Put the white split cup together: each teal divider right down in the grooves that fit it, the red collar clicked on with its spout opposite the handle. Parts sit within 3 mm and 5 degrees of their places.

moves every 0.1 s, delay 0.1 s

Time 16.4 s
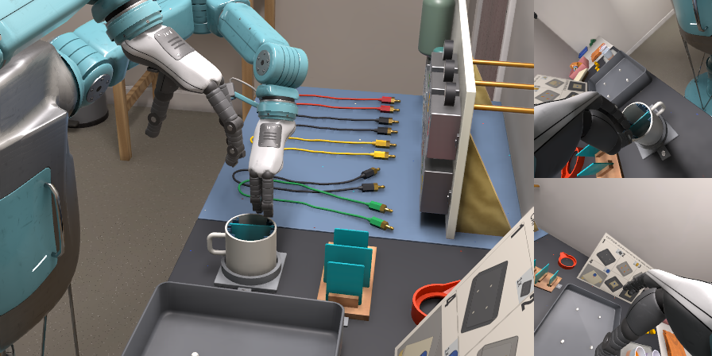C530 R480606456500600500587500451096t515488623i521606624m504606625e418572409 L506667520500600506512494599006t516459621i520440623m504436624e475607600

L555500489493503500500e527482468
L555500488493503500500
L549502489494503500500
L541505492494503500500
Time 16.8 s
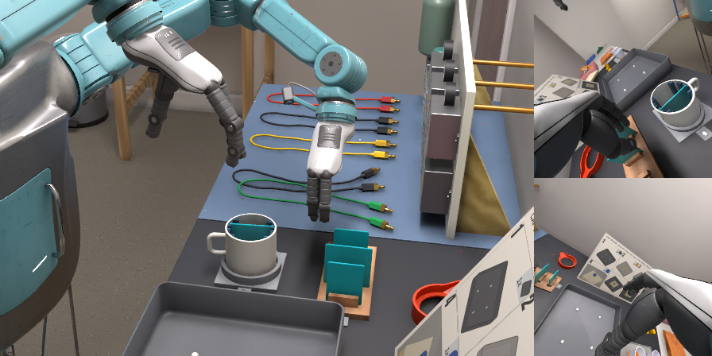C530 R480606456500600500587500451096t515488623i521606624m504606625e418572409 L528667514499600497517504598024t515473624i521434625m504434625e486602586

L528509495
L515511498
L505507499
hold
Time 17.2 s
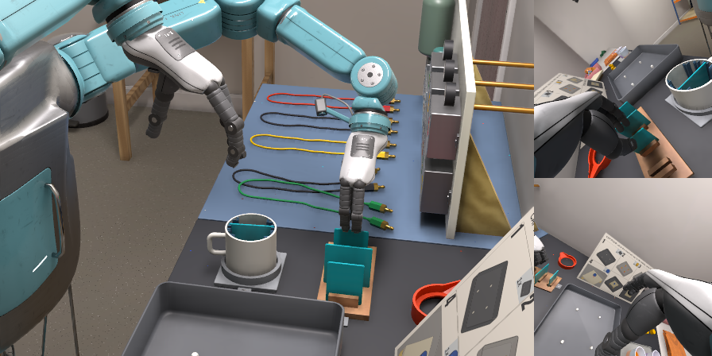C530 R480606456500600500587500451096t515488623i521606624m504606625e418572409 L536671513498600493519507598024t515473624i521434625m504434625e491604580

hold
L500505500t500497500i500502500m500503500
L500510500t500494500i500504500m500505500
L500513500m500506500
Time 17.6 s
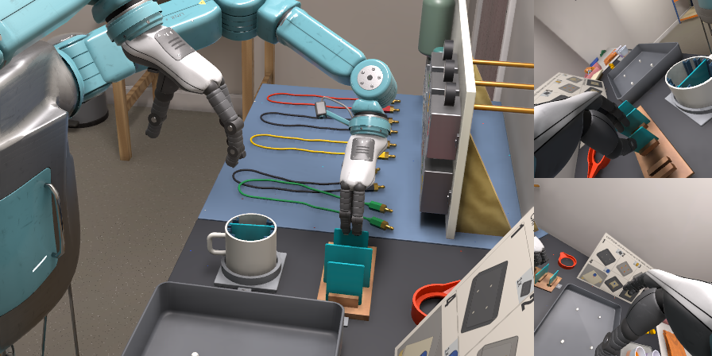C530 R480606456500600500587500451096t515488623i521606624m504606625e418572409 L536673513499600493519507598020t515471624i521435625m504436626e491605580

L500513500t500495500i500504500m500506500
L500511500t500496500i500504500m500506500
L500507500t500496500i500504500m500506500
L500504500t500496500i500504500m500506500
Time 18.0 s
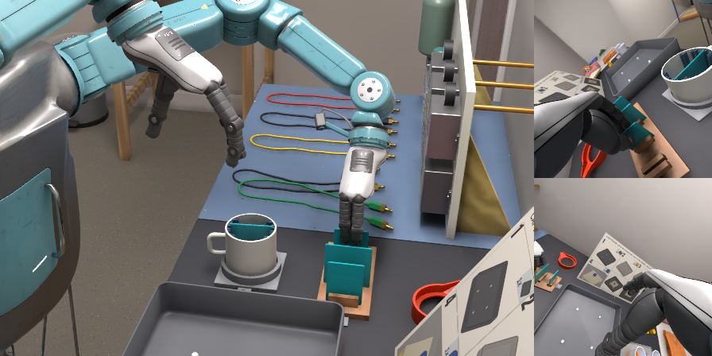C530 R480606456500600500587500451096t515488623i521606624m504606625e418572409 L536677513499600493519507598008t515465624i521440625m504444626e492607579

Lt500496500i500505500m500506499
Lt500496500i500505500
Lt500499500i500505500m500501499
Lt500501500i500505500
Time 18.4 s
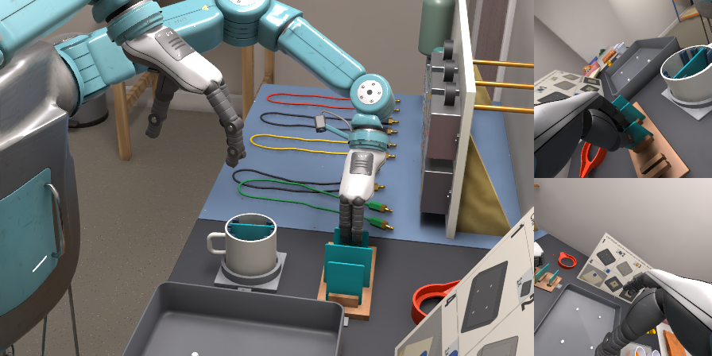C530 R480606456500600500587500451096t515488623i521606624m504606625e418572409 L536677513499600493519507598001t515462625i521446625m504447626e492607579

Lt500496499i500501499m500502499
L500499500t501489497i500504498m500505499
L500493500t502483494i499507496m501506497
L500484500i499508496m501507497
